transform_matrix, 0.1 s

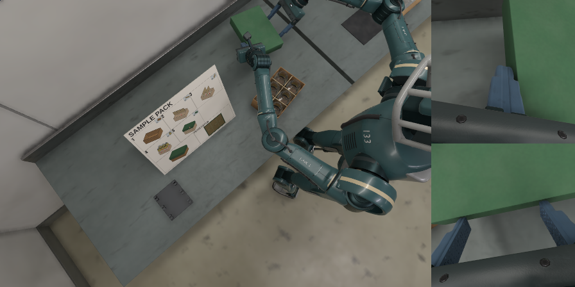R 583 -323 140, 33 52 -79, 85 -52 1, 90. L 657 -165 136, 58 -54 -62, -68 -73 0, 0. Base. Camera 430 463 1121, 11 -19 -98, -86 -51 0
right matrix: 0.405 0.854 0.327 0.583 0.676 -0.521 0.521 -0.323 0.616 0.010 -0.788 0.140; gripper: 0.090
left matrix: 0.453 -0.681 0.575 0.657 -0.419 -0.733 -0.536 -0.165 0.786 0.002 -0.618 0.136; gripper: 0.000
base: 0.000 0.000 0.000

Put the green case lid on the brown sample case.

right matrix: 0.400 0.855 0.331 0.584 0.667 -0.519 0.535 -0.316 0.629 0.006 -0.777 0.143
left matrix: 0.447 -0.695 0.563 0.651 -0.421 -0.718 -0.554 -0.174 0.790 0.011 -0.613 0.138
